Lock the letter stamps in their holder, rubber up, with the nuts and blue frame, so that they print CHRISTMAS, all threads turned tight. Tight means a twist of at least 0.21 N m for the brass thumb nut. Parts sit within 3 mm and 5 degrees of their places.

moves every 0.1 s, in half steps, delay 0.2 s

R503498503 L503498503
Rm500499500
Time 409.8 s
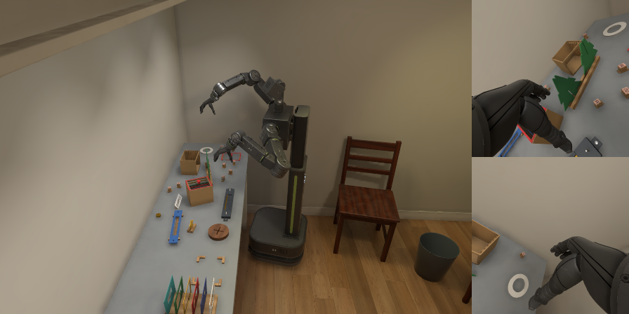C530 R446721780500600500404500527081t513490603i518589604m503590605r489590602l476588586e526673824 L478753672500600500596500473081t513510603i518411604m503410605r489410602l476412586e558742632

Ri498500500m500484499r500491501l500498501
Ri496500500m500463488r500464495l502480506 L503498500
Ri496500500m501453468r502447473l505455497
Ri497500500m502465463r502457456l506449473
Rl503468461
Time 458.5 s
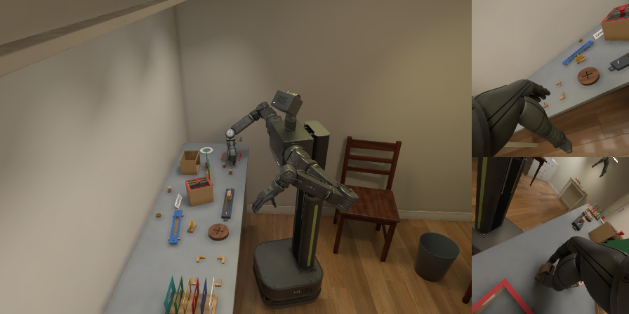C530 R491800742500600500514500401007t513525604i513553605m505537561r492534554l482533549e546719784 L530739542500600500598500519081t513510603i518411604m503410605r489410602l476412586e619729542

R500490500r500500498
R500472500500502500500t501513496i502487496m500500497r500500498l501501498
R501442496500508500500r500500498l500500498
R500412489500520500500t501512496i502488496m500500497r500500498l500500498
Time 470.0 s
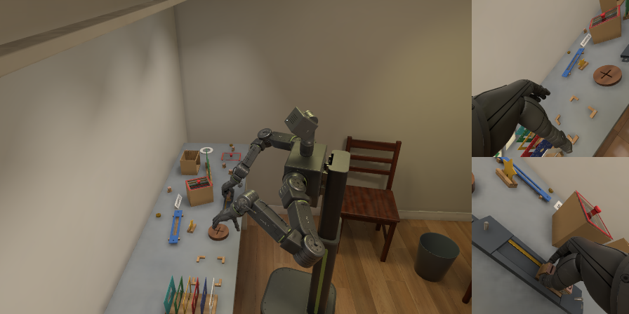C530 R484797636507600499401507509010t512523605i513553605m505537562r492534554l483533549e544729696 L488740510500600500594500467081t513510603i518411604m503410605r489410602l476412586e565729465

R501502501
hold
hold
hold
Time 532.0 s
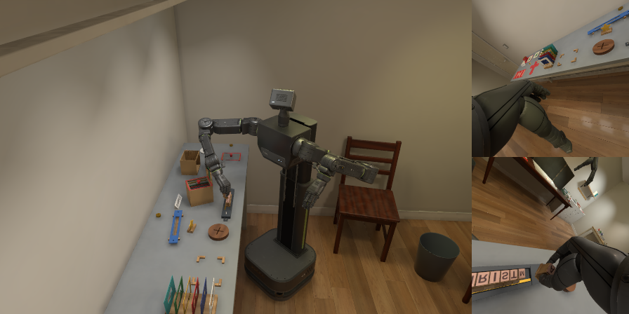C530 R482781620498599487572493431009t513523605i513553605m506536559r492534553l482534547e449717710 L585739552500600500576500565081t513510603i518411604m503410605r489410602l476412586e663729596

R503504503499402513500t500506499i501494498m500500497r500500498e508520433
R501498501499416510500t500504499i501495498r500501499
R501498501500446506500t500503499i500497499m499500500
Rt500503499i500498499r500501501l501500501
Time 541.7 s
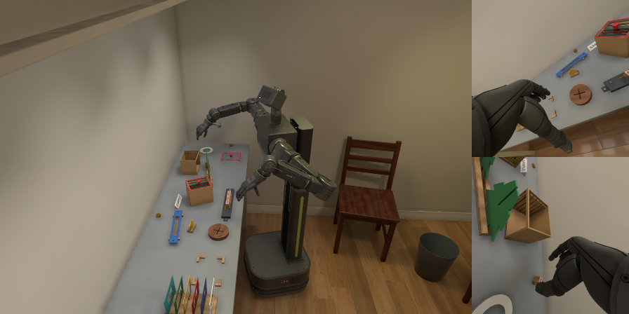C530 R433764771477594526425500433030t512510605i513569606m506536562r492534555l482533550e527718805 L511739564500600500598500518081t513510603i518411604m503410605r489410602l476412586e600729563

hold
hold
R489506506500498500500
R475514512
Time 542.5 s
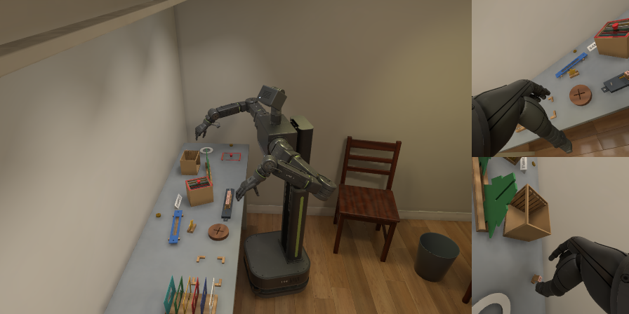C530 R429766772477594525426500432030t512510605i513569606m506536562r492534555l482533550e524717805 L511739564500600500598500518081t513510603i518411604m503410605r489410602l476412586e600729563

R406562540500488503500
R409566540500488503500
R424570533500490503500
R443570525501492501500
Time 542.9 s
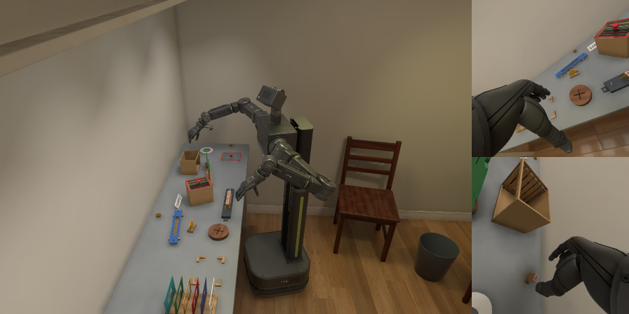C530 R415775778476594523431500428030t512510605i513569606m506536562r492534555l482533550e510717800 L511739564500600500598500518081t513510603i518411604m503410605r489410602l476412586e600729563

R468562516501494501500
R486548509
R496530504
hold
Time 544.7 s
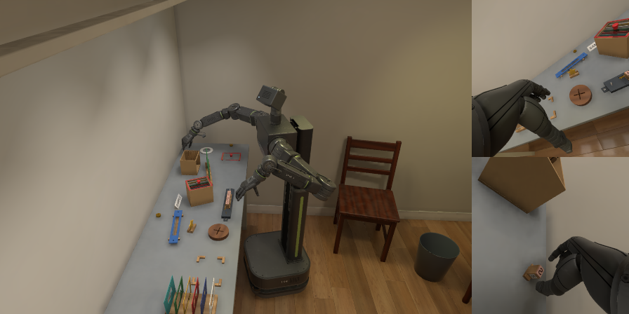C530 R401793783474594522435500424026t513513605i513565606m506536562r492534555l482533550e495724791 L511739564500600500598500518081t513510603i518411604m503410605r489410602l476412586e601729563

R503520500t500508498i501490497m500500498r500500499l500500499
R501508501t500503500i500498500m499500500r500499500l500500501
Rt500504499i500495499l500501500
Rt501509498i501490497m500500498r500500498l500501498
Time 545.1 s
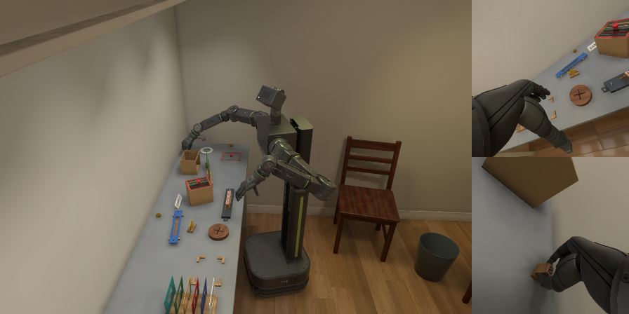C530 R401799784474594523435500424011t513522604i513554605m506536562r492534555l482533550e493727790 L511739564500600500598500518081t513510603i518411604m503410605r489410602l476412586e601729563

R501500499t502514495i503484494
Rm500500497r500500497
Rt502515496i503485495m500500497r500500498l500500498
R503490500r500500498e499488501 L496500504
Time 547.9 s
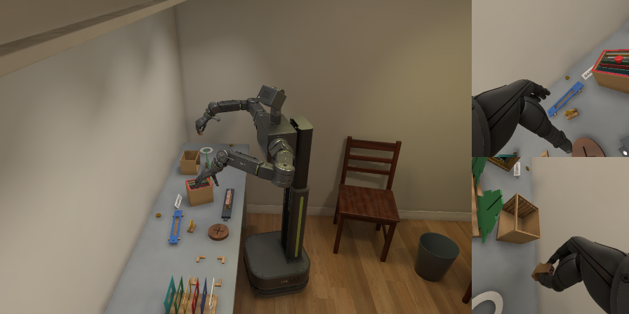C530 R431753772477594525425499434009t513523604i513552605m505536557r492534551l482534546e526717805 L461739588500600500600500498081t513510603i518411604m503410605r489410602l476412586e550701551

Rm500501500r500500499
Rm500501498l500501499
Rt500504499
Rt500503500i500496499
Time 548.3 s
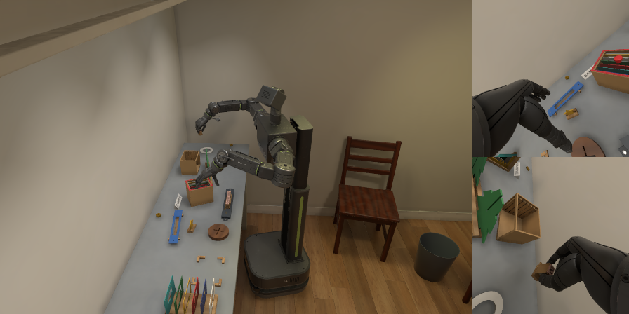C530 R431753772477594525425499434009t513523604i513552605m506536559r492534553l482533548e526717805 L461739588500600500600500498081t513510603i518411604m503410605r489410602l476412586e550701551

Rt500502500i500497499m500499501r500500501
Ri500498500l501500501 B500503499
Rt500502500m500500502 B499509496
Rr500500501l500499501 B498515493
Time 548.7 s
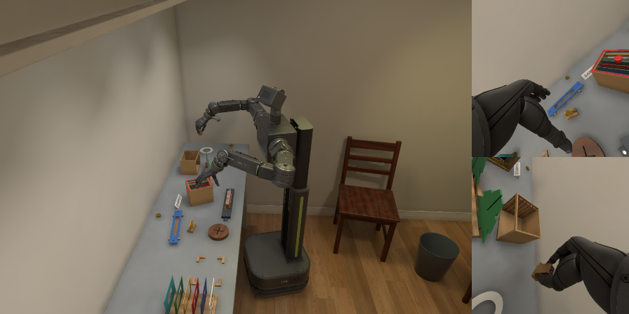C530 R431753772477594525425499434009t513523605i513552605m506537558r492534551l482534547e526717805 L461739588500600500600500498081t513510603i518411604m503410605r489410602l476412586e550701551

Ri500498499l500499501 B497521491
Rt500501499m500500501r500500501 B497528489
Ri500499499l500500501 B497534486
R503498497m500500501r500500501 B496539484
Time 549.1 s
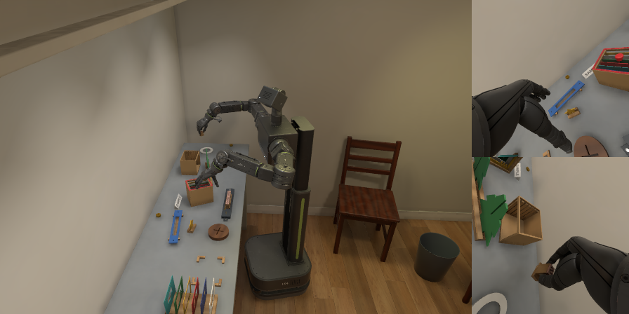C530 R434754769477594525424499435010t513522605i513552606m506537560r492534553l482533548e530717800 L461739585500600499600500496081t513510603i518411604m503410605r489410602l476412586e550701545

Rt500503500i500498500 B495543482
Rt501507499i501494499 B495548479
Rt501510498i502491498m500500497r500500498l501500498 B495553477
Rt500507498i501493498 B495557476
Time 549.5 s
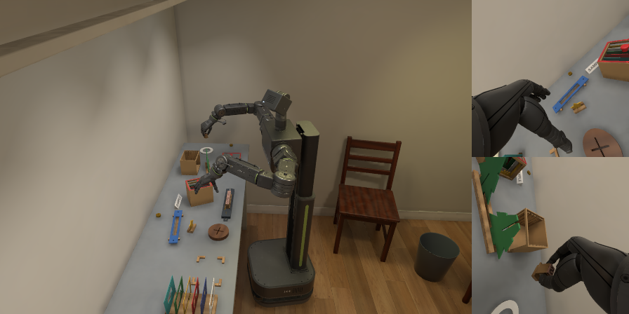C530 R442754760478594526421499438010t513522604i513553605m506537561r492534554l482533549e540717786 L461739575500600499600500492081t513510603i518411604m503410605r489410602l476412586e548701530

Rt500506499i500494499r500500498 B494560475
Rt500504499i500496499m500500498r500500498l500501498 B494563473
Rt500503500m500500499r500500499l500501499 B494566472
Ri500497499m500500501 B494568471
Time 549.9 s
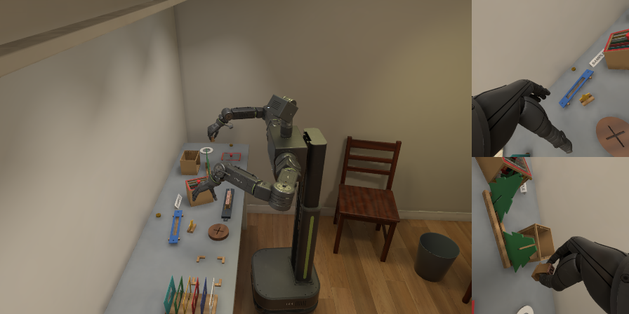C530 R456754744481594528417499445009t513523604i513552606m506537558r492534552l482533547e555717763 L460739557500600499599500484081t513510603i518411604m503410605r489410602l476412586e543701508

Rt500503499r500500501l500500501 B494569471
Rt500503499i500498499m500500502r500500502l500499502 B494570471
Rm500500502 B493571470
Rt500502500r500500502 B493570470
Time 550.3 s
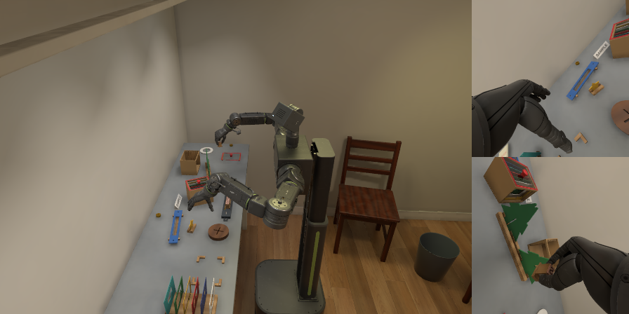C530 R470754724483594530412499452009t512523605i513552606m506537558r492534551l482534546e569717735 L457739538500600500597500476081t513510603i518411604m503410605r489410602l476412586e536701482

Ri500498500l500500501 B494569471
Rm499500501 B494568472
B494566472
B494563473
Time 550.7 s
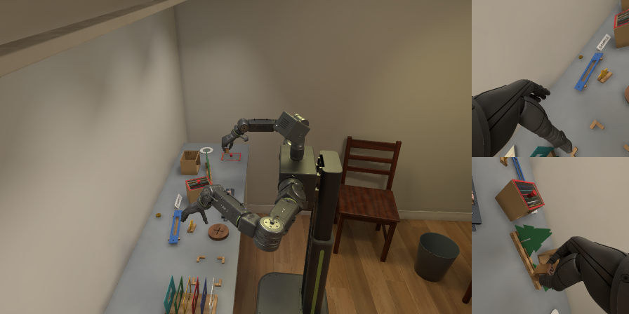C530 R482753703486594531408499460010t512522605i513553605m506537560r492534554l482533548e582717705 L453739519500600500594500467081t513510603i518411604m503410605r489410602l476412586e526701455

Rm500500501r500500501 B494560474
Rl500500501 B494557476
B495553478
B496548480
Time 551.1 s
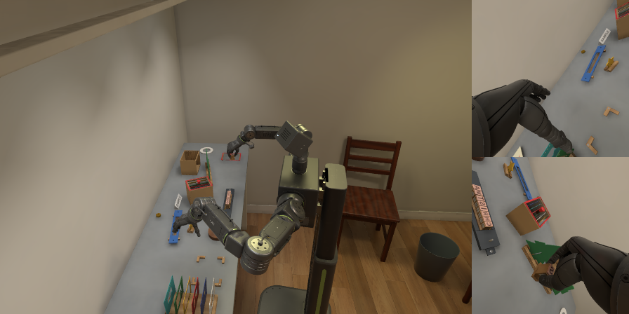C530 R491753682489594532405499468010t512523605i513553606m505537561r492534554l482533549e591717676 L447739501500600500591500459081t513510603i518411604m503410605r489410602l476412586e514701432

B496543481
B496538483
L503498503500500500500 B496533486
B497528489
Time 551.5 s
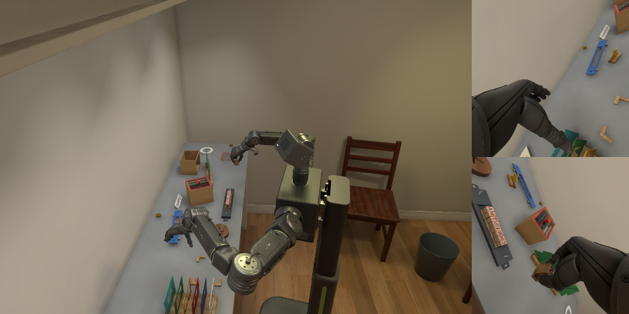C530 R496753668490594533404499474010t512522605i513553606m505537561r492534555l482533549e596717654 L442739489500600500589500454081t513510603i518411604m503410605r489410602l476412586e504701415

B498521491
B498515494
B499509496
hold
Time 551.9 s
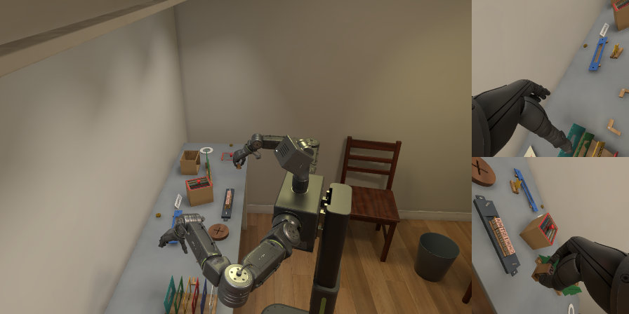C530 R500753656492594534402499478010t512522605i513553606m505537561r492534555l482533549e599717641 L437739481500600500587500450081t513510603i518411604m503410605r489410602l476412586e498701406

hold
hold
hold
hold
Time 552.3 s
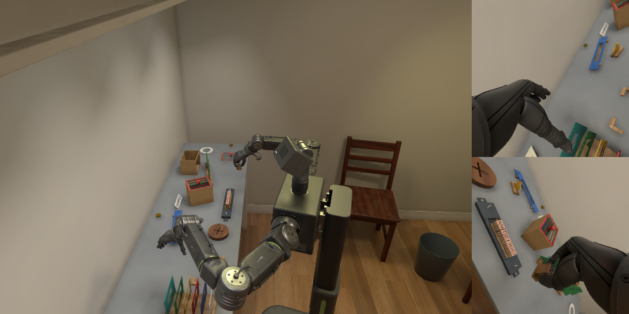C530 R500753655492594533402499479010t512522605i513553606m505537561r492534555l482533549e599717638 L437739480500600500586500450081t513510603i518411604m503410605r489410602l476412586e497701404

R495504485500502500500
R488514469500504500500
R478530448500510500500
R470542427500514500500
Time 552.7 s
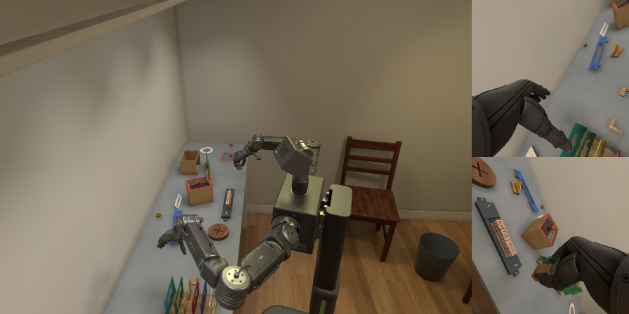C530 R500754655492594533402499479010t512522605i513553606m505537561r492534555l482533549e599717638 L437739480500600500586500450081t513510603i518411604m503410605r489410602l476412586e497701404

R461552410500516500500
R455556399501518501500
R454560395501520501500
R454562395501520501500
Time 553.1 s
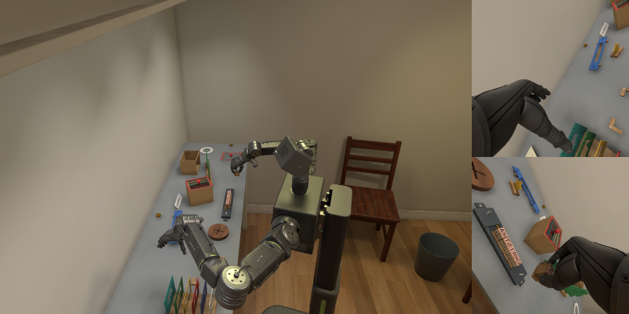C530 R496760645495594534401500486010t512522605i513553606m505537561r492534555l482533549e595716640 L437739480500600500586500450081t513510603i518411604m503410605r489410602l476412586e497701404

R455566396500520500500
R457570401500520500500e377502507
R464572416499518501500e384506497
R472574434499516501500
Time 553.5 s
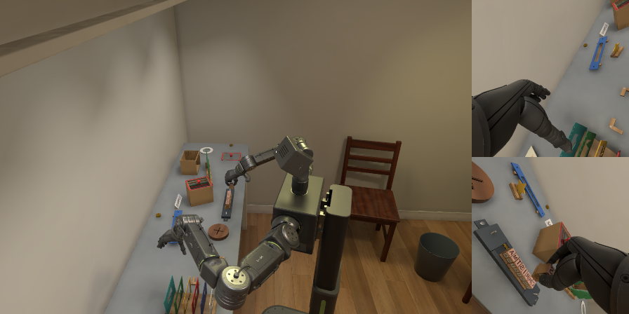C530 R488771628499593536400500497010t512522605i513553606m505537561r492534555l482533549e580715642 L437739480500600500586500450081t513510603i518411604m503410605r489410602l476412586e497701404

R484564459
R495552479500506500500
R500532492
R503516497
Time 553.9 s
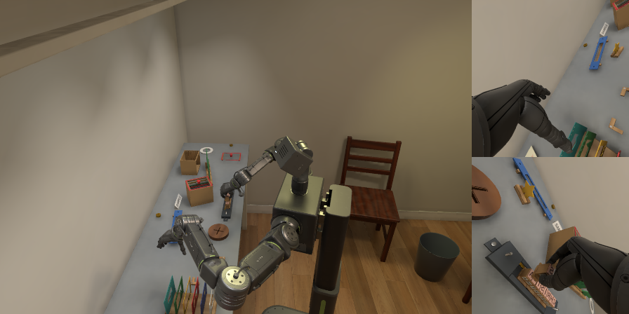C530 R482783616503594535400500506010t512522605i513553606m505537561r492534555l482533549e563717642 L437739480500600500586500450081t513510603i518411604m503410605r489410602l476412586e497701404

hold
hold
hold
hold
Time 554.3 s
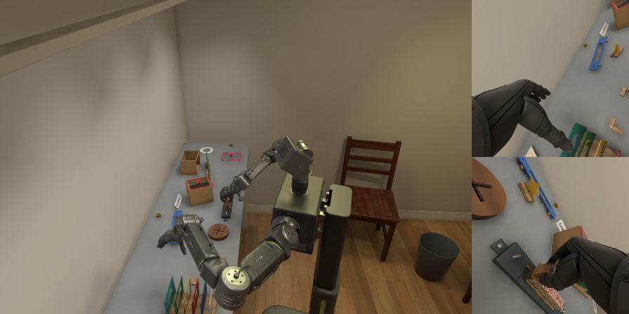C530 R482787615503593535400500508010t512522605i513553606m505537561r492534555l482533549e561719641 L437739480500600500586500450081t513510603i518411604m503410605r489410602l476412586e497701404

hold
R503498503
hold
hold
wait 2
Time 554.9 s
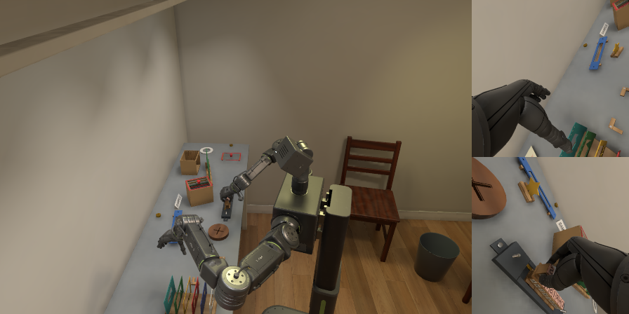C530 R482787615503593535400500507010t512522605i513553606m505537561r492534555l482533549e561719641 L437739480500600500586500450081t513510603i518411604m503410605r489410602l476412586e497701404

R501508501497502503500
R500520503494502506500
R500536503
R500544503
R501540501
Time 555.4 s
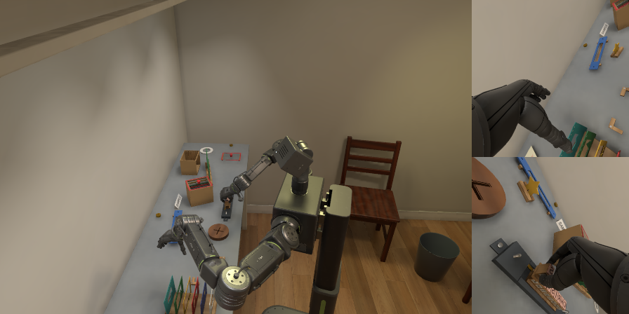C530 R482789615502594534400499508010t512523605i513553606m505537561r492534555l482533549e561719641 L437739480500600500586500450081t513510603i518411604m503410605r489410602l476412586e497701404

R503530500
R503516500
R506508500
R504506501
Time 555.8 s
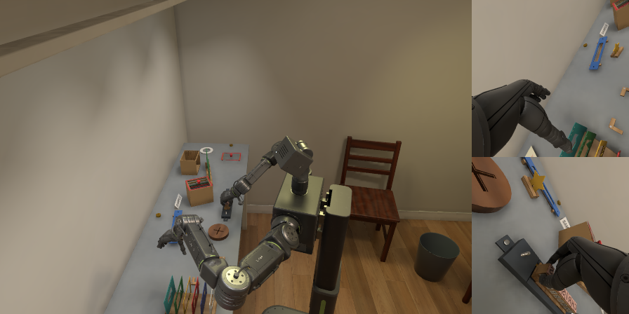C530 R482795616501594533400498508010t512522605i513553606m505537561r492534555l482533549e560722641 L437739480500600500586500450081t513510603i518411604m503410605r489410602l476412586e497701404

R503506500
R501506501
hold
hold
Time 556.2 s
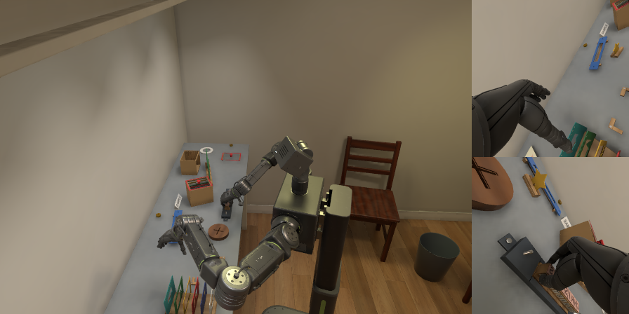C530 R482797616501594533400498508010t512523605i513553606m505537561r492534555l482533549e560723641 L437739480500600500586500450081t513510603i518411604m503410605r489410602l476412586e497701404

hold
Rt500501500i500499500
hold
Rt500499500i500501500
R503496500i500501500
R503484500t500498500i500502500
R501466499t500497500i500503500
R501444499t500494500i499507500
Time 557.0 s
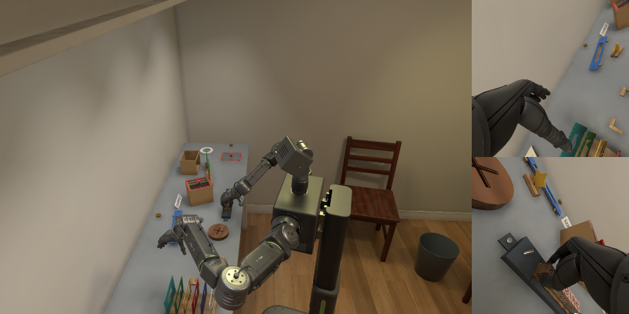C530 R482797616501594533400498508011t512522605i513554606m505537561r492534555l482533549e560723641 L437739480500600500586500450081t513510603i518411604m503410605r489410602l476412586e497701404

R501428499t501490499i500511499
R503430500t501489499i500512499m500500501r500500501e513468504
R503442500t500494500e511476503
R501464501e503486500
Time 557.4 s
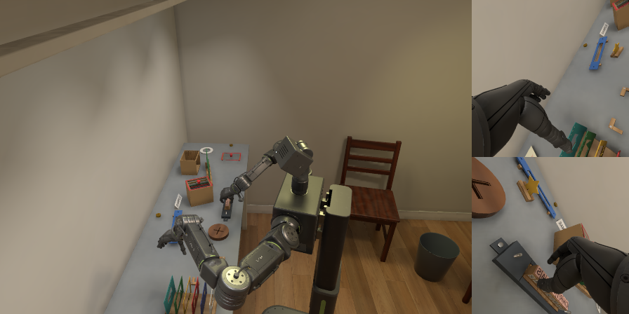C530 R482788616501594533400498508023t513514605i513562606m505537561r492534555l482533549e562721641 L437739480500600500586500450081t513510603i518411604m503410605r489410602l476412586e497701404

Re500494500
hold
hold
hold
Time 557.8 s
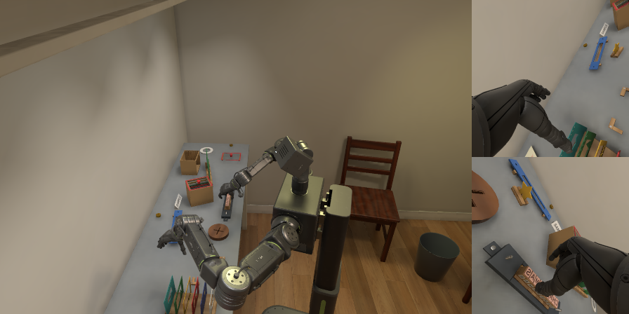C530 R482782616501594533400498508031t512510605i513569605m505537562r492534556l482533549e564717642 L437739480500600500586500450081t513510603i518411604m503410605r489410602l476412586e497701404

hold
Rt500498500i501503501m500500504
Rt500492500i503509501m499504519
Rt500485500i504516500m499524537
Rt500483498i505516498m500543536
Rt500488498i503509499m501543522
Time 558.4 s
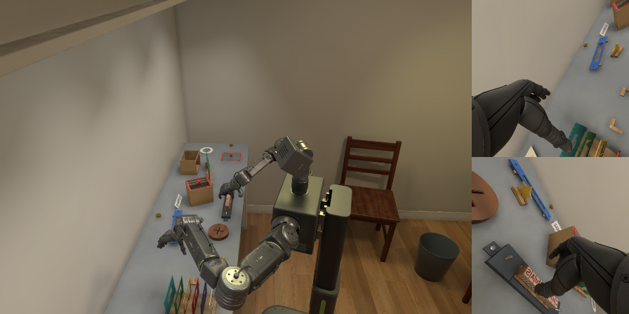C530 R482782616501594533400498508035t512507605i514573606m505537569r492534556l482533549e564717642 L437739480500600500586500450081t513510603i518411604m503410605r489410602l476412586e497701404

Ri503505499m501531506
Rm501516500
hold
hold
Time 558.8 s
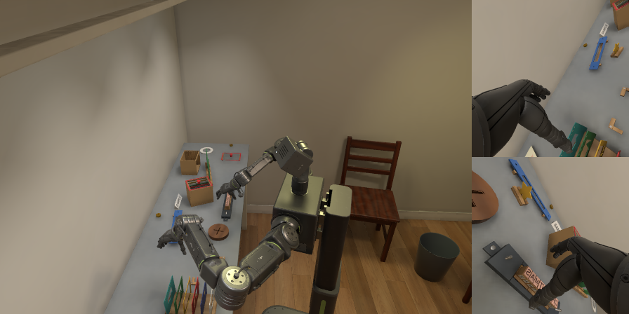C530 R482782616501594533400498508081t512491603i519588605m505582606r492534556l482533549e564717642 L437739480500600500586500450081t513510603i518411604m503410605r489410602l476412586e497701404

R503480500t500507501i500498501m500497500
R500458497499500501500i500495501m500494500
R489432492493498502500
R471416486489496500500i500495500m500495500
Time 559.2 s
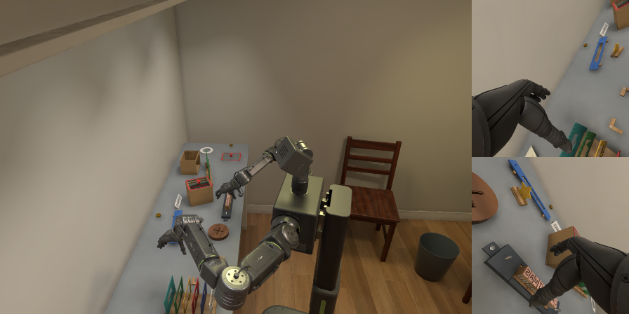C530 R482781616501594533400498508081t512491604i520589604m506589605r492534556l482533549e564717642 L437739480500600500586500450081t513510603i518411604m503410605r489410602l476412586e497701404

R440422473483494500500t500506501i500498501
R413438458480494500500t501500500i500499500
R393460447479492502500t500499500e399476475
R383478443477492501500e390478467
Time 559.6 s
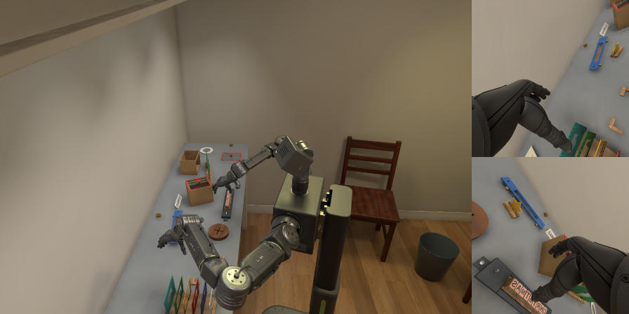C530 R478770614500596528400498507072t512498604i520583606m505582605r492534556l482533549e563713642 L437739480500600500586500450081t513510603i518411604m503410605r489410602l476412586e497701404

R380488440477492501500e389488460
R380494440477492501500
R380496440479490502500
R378498442479492502500
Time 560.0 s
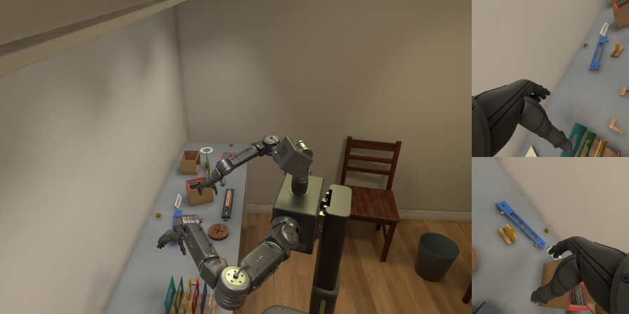C530 R456765603500599514400500502072t512497604i519582605m505582605r492534556l482533549e546710637 L437739480500600500586500450081t513510603i518411604m503410605r489410602l476412586e497701404

R378502442482492502500
R380508440486494503500
R384528442
R393548444e404532403
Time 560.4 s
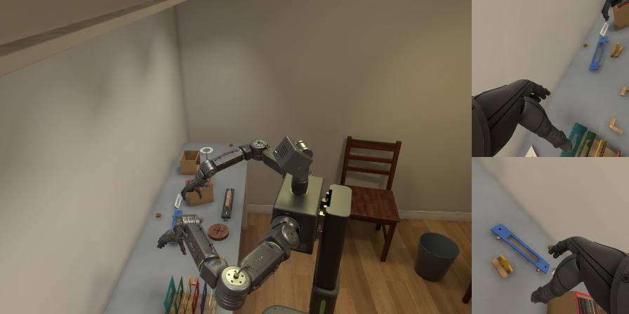C530 R436765593501600502400501497073t512497604i519582605m505582605r492534556l482533549e529711627 L437739480500600500586500450081t513510603i518411604m503410605r489410602l476412586e497701404

R413578455
R434600468
R460612481501502501500
R480610492
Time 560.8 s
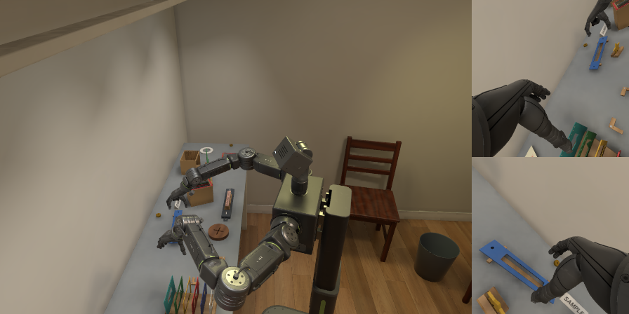C530 R420771584500600500400500496073t512497604i519582605m505582605r492534556l482533549e513716612 L437739480500600500586500450081t513510603i518411604m503410605r489410602l476412586e497702404

R496594499
R501572501
R504544501
hold
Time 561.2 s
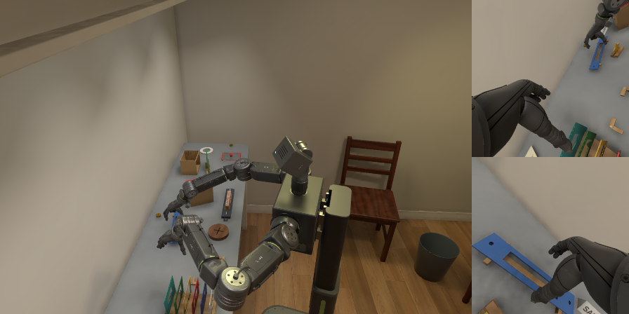C530 R414789581500600500400500497073t512497604i519582605m505582605r492534556l482533549e508727603 L437739480500600500586500450081t513510603i518411604m503410605r489410602l476412586e497702404

hold
hold
hold
hold
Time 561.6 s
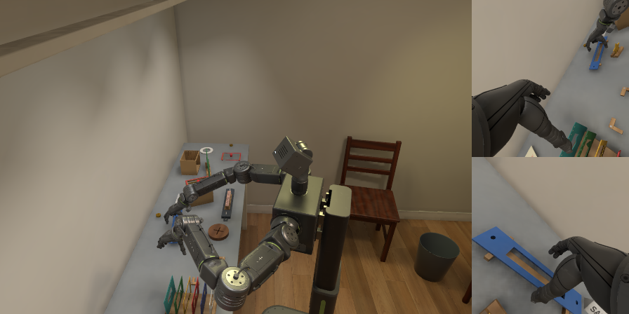C530 R414794581500600500400500497073t512497604i519582605m505582605r492534556l482533549e508730602 L437739480500600500586500450081t513510603i518411604m503410605r489410602l476412586e497702404

hold
hold
R506498503
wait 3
R501512501499498501500t500503500i500498500m500497500
R501526501t500508500i500492500m500495500
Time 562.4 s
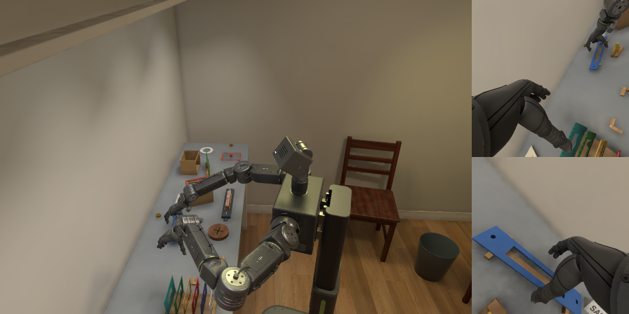C530 R415794582500600500400500497073t512497604i519582605m505582605r492534556l482533549e508730602 L437739480500600500586500450081t513510603i518411604m503410605r489410602l476412586e497702404

R503534500t500505500i500490500m500495500
R503534500500498500500t500504500i500496500m500495500
R503526500t500504500i500497500m500495500
R503516500t500503500i500499500m500499500
